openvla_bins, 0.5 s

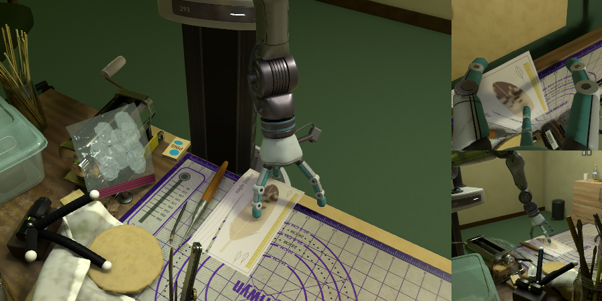R 108 87 799, 13 92 36, 11 35 -93, 119, tips 0 -67 123, 57 33 123, -57 33 123. Camera 618, 0 -73 -68

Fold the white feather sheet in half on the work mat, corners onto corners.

127 120 123 130 128 129 196 128 139 128 118 122 128 138 122 128
